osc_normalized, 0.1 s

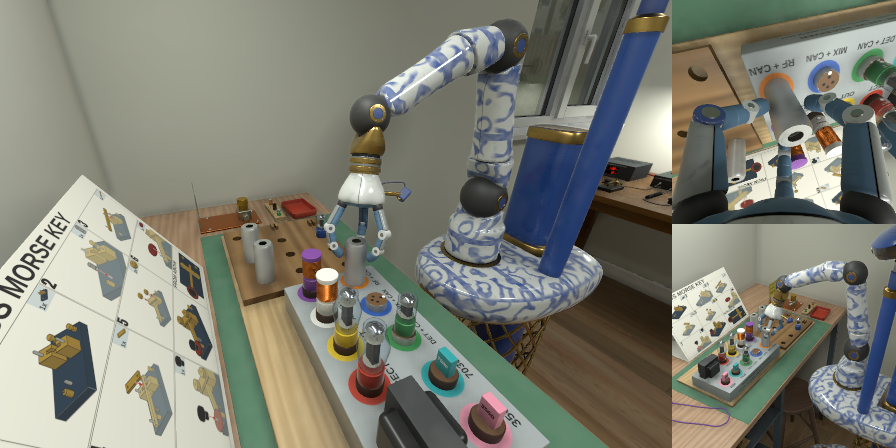R 465 81 130, 17 24 -96, 57 77 29, 48, tips 0 -27 143, 29 18 146, -30 18 146. Base. Camera 704 531 434, -36 -83 -44, -92 39 1

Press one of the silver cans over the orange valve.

[0.000, 0.000, 0.039, -0.008, 0.006, 0.000, 0.25, 0.000, -0.011, 0.006, 0.007, 0.000, 0.000, -0.007, 0.000, 0.000, 0.000, 0.000, 0.000]
